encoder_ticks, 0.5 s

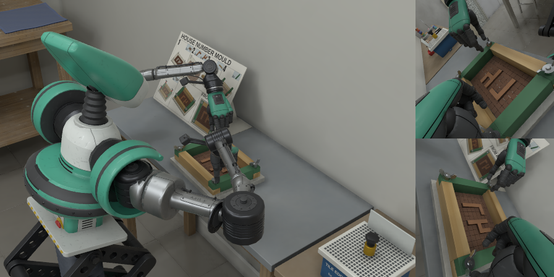R joints 106 69 -93 137 74 -56 31, 419 -105 87, 1 1 -100, 73 68 1, 27, tips 14 17 125, 15 74 125, 6 44 74, -10 40 66, -21 39 59. L joints 93 35 -74 75 115 -84 -69, 549 87 89, -1 -1 -100, 30 95 -2, 26, tips 18 -18 125, 15 -74 125, 6 -44 74, -10 -40 66, -21 -39 59. Torso joints 183. Base. Camera -401 -1174 1089, 49 68 -55, 81 -59 0
3253,2832,989,3607,2884,1415,2397,27,14,17,125,15,74,125,6,44,74,-10,40,66,-21,39,59,3101,2442,1204,2897,3359,1089,1268,26,18,-18,125,15,-74,125,6,-44,74,-10,-40,66,-21,-39,59,183,0,0,2048

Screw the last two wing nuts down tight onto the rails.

3306,2794,993,3573,3029,1347,2276,25,15,18,125,15,75,125,6,44,74,-10,41,66,-21,39,60,3147,2437,1182,2896,3301,1100,1367,24,15,-19,125,15,-74,125,6,-44,74,-10,-40,66,-21,-39,59,182,0,0,2048
